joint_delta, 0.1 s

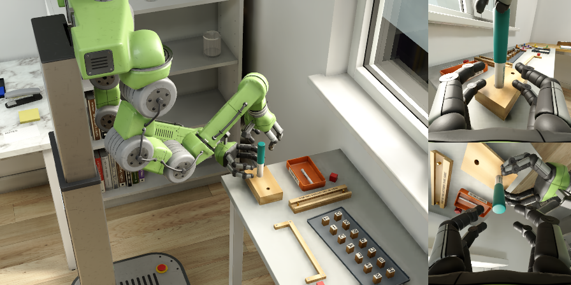R joints -15 -24 62 87 137 136 20, 472 -62 178, 27 21 -94, -61 79 0, 52, tips 18 -34 147, 18 34 147, -18 34 147, -18 -33 147. L joints -13 -17 3 85 123 -52 -12, 448 -57 69, 58 -82 0, -82 -58 0, 52, tips 18 34 147, 18 -33 146, -18 -33 146, -18 33 147. Torso joints 727. Base. Camera -183 -1490 1382, 25 75 -61, 95 -33 -1

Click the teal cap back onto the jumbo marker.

R510462564506458563450508t500497500i500505500m500504500r500496500 L557453509545481441548509t500504500i500495500m500495500r500505500 B500500500
